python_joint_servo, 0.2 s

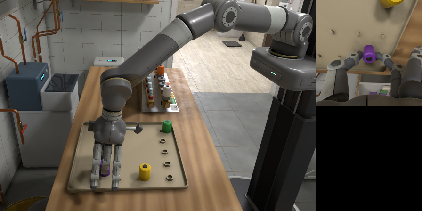R joints -14 74 -1 51 -15 55 -83, 808 176 45, 14 1 -99, 14 99 3, 34, tips 0 -30 176, 30 121 160, 0 28 179, -30 125 157. Torso joints 891. Base. Camera 891 944 677, -28 -84 -47, -96 28 6
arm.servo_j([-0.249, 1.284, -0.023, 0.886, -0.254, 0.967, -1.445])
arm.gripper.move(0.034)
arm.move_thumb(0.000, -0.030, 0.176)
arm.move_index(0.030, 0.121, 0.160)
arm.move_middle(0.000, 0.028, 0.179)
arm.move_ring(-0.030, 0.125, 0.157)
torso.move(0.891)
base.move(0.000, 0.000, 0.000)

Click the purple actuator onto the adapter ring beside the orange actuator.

arm.gripper.move(0.017)
arm.move_thumb(0.000, -0.012, 0.169)
arm.move_index(0.030, 0.119, 0.162)
arm.move_middle(0.000, -0.001, 0.167)
arm.move_ring(-0.030, 0.119, 0.162)
